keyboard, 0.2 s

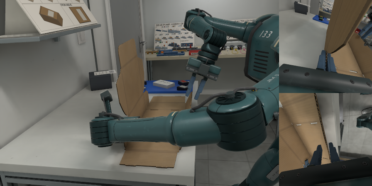R 163 305 874, -41 90 -13, 91 38 -18, 22. L -58 336 744, 22 33 92, 97 -6 -22, 3. Base. Camera 387, -2 31 95, 100 8 0

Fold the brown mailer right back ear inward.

R> a12 r20 w24 k5 q3 l1 x22 L> z2
